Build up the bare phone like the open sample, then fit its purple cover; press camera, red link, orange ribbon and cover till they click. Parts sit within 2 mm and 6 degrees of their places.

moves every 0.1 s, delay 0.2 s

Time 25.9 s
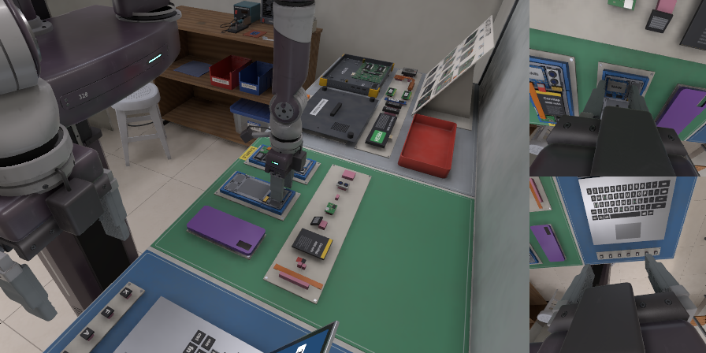C539 R455574305500600500465500406094e437451320 L513632401499600500453500412043e504505406

Re500500500 L507493502500500500486e509494500
Re499500500 L516488505e518489502
L529491509e519494511
L541496512e516502517
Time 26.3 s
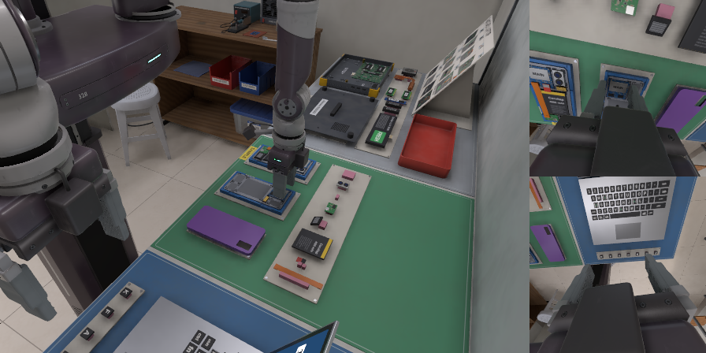C539 R455574305500600500465500406094e437451320 L517629402499600500453500412029e508502407

L548498514500499499500
L550499515
L548499514
L546500513
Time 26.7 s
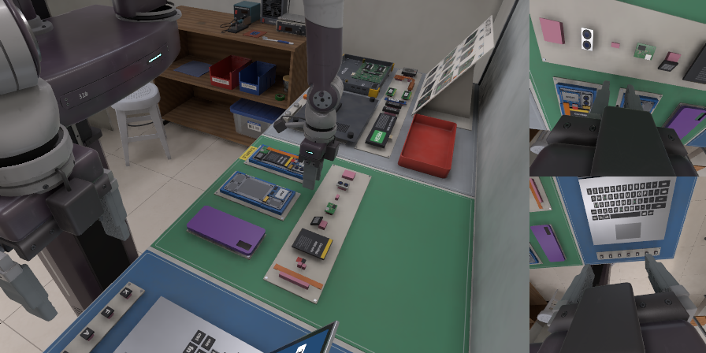C539 R455574305500600500465500406094e437451320 L534629407500600500454500411029e513503413

L535503510
L522506506
L510504502
L503500501
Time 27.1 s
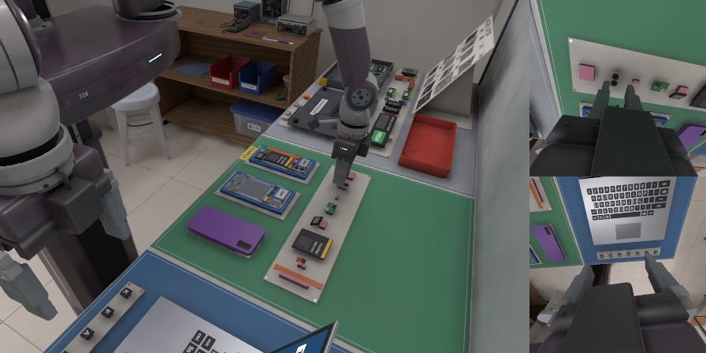C539 R455574305500600500465500406094e437451320 L553631412499600500454500411029e518512420

hold
L499499500
hold
hold
hold
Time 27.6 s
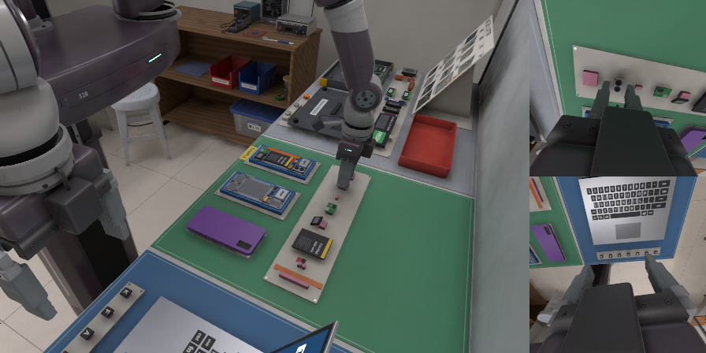C539 R455574305500600500465500406094e437451320 L553631412500600500454500411029e518513420

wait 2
L499503500
L499508500
L499509500
L499508500
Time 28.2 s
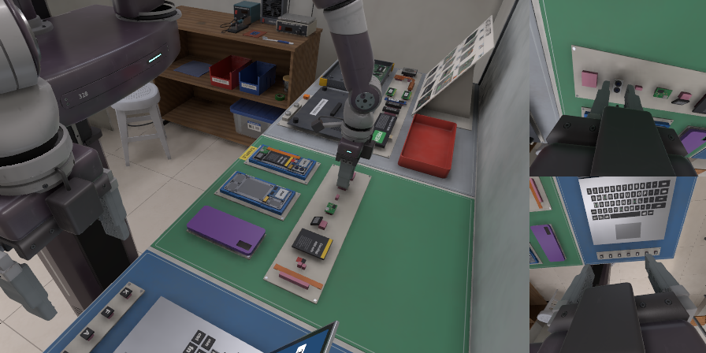C539 R455574305500600500465500406094e437451320 L553633412500600500454500411029e518515420

hold
hold
L499499501
hold
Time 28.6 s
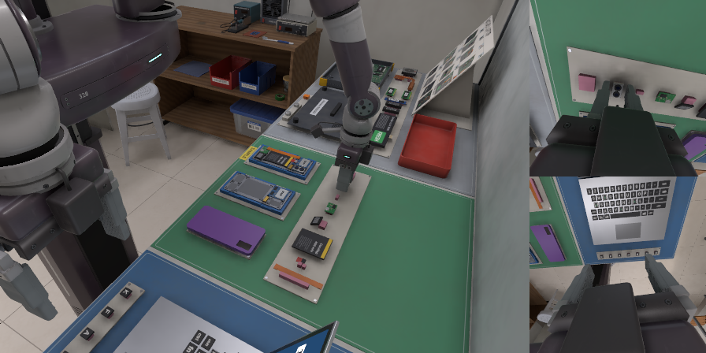C539 R455574305500600500465500406094e437451320 L553635412500600500454500411029e518517420

hold
hold
L499499500500500500485
hold
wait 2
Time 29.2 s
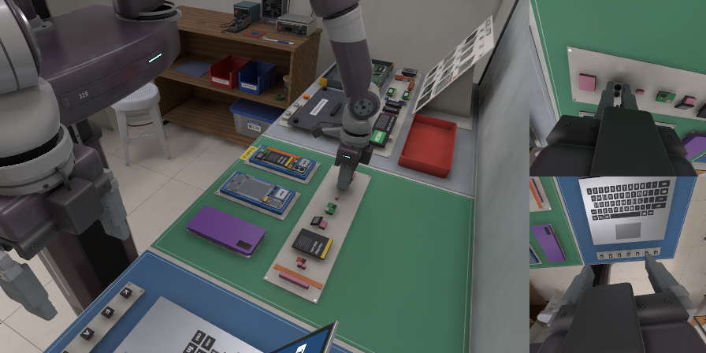C539 R455574305500600500465500406094e437451320 L553635412500600500454500411017e518517420

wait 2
L499495500
L498490500
L492485497
L484484494
L471488488
